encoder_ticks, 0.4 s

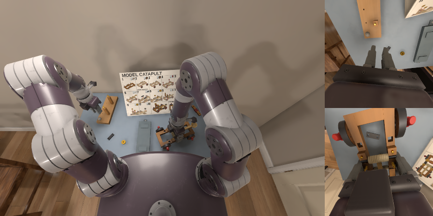R joints -26 24 28 125 -1 4 -85, 295 -73 92, -1 -1 -100, 93 38 -1, 86. L joints 29 16 36 90 1 37 132, 398 372 171, 0 -1 -100, -33 -94 1, 21. Torso joints 744. Base. Head 0 57. Camera 12 1 807, 54 0 -84, 0 -100 0
1750,2321,2366,3465,2036,2094,1083,86,2373,2233,2459,3075,2055,2474,3546,21,744,0,0,2048,2048,2701

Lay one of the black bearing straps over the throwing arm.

1642,2344,2351,3407,2055,2143,940,76,2374,2233,2459,3075,2056,2474,3545,21,745,0,0,2048,2048,2701
